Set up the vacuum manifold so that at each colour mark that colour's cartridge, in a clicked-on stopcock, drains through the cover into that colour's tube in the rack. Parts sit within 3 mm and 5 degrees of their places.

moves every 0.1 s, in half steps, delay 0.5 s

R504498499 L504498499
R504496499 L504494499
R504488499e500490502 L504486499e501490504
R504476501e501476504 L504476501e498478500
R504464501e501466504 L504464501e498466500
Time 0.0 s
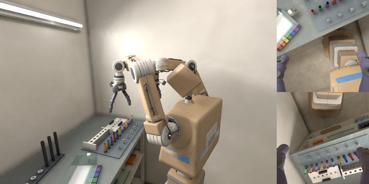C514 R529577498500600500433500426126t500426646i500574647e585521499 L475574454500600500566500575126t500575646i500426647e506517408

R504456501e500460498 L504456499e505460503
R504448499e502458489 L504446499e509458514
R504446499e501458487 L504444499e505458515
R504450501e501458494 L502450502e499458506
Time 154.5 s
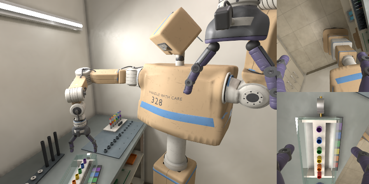C514 R427622427501600500600499497112t500435646i500564647e423531478 L543519321500600500425500566126t500575646i500426647e588462354

R520496604502508500500
R520496602502508498500
R520498604502510498500e584488578 Le494500499
R520498604500510500500e590466567
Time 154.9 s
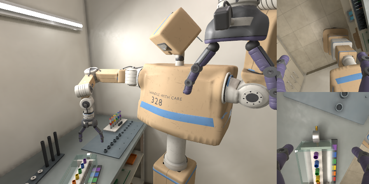C514 R430622447500600500600500493113t500435646i500564647e429532496 L543519321500600500425500566126t500575646i500426647e588462354

R520496606502508502500e591460559
R518494605502508502500
R518496605500508502500
R520498604500508500500
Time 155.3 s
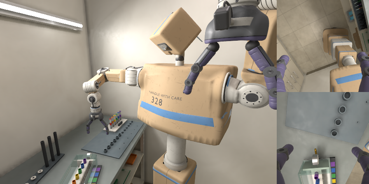C514 R434622472501600500599499486113t500435646i500564647e449534522 L543519321500600500425500566126t500575646i500426647e588462353

R520498604502508500500
R522496604502508500500e568490516
R521496606500508502500e565494511
R522498604500508502500e548492505
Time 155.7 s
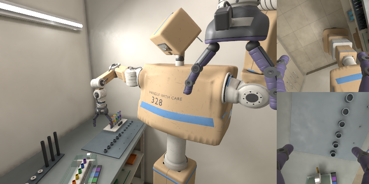C514 R438622495500600500598500479113t500435646i500564647e469526533 L543519321500600500425500566126t500575646i500426647e587462354

R520496602502506500500e534492503
R520496606502506500500
R518498601502506500500
R519500598502504500500
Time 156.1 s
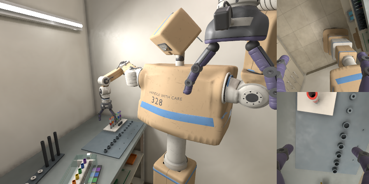C514 R441622518501600500596499473113t500435646i500564647e484523537 L543519321500600500425500566126t500575646i500426647e588462353

R518502589502504502500
R515510569
R509516540
R504510517
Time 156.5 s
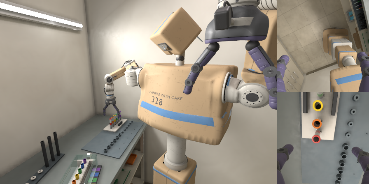C514 R445622541500600499595499468113t500435646i500564647e490522537 L543519321500600500425500566126t500575646i500426647e588462353

hold
R502496498
hold
hold
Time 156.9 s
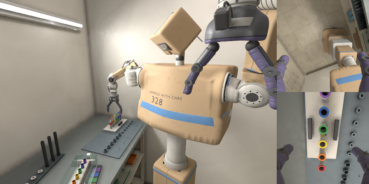C514 R448624558500600499594500466113t500435646i500564647e488524537 L543519321500600500425500566126t500575646i500426647e588462353

hold
R500498500
hold
R500498498
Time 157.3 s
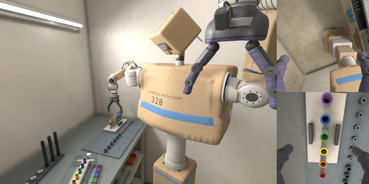C514 R448625560500600500594500466113t500435646i500564647e488524537 L543519321500600500425500566126t500575646i500426647e588462353

hold
hold
hold
R504516499
R504538499
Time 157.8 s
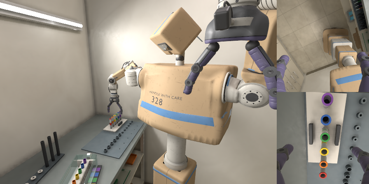C514 R447625560500600500594500466113t500435646i500564647e488524537 L543519321500600500425500566126t500575646i500426647e588462353

R504556499
R505568497e486554502
R505572497e484558498
R504568499t500505500i500495500e482556496
R502550500e485544494
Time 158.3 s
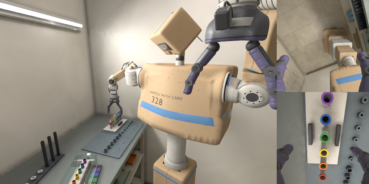C514 R448630559500600500594500466113t500435646i500564647e487527538 L543519321500600500425500566126t500575646i500426647e588462353

R502534500e489534494
R502516498t500502500i500495500
hold
Rt500502500i500495500
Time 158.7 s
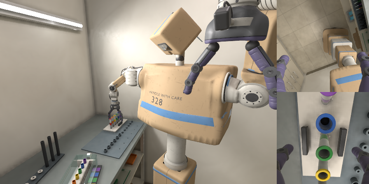C514 R448645559500600500594500466111t500436647i500563647e484539537 L543519321500600500425500566126t500575646i500426647e587462353

Rt500503499i500501500
Ri500501500
Rt500503500
Rt500507501i500486501
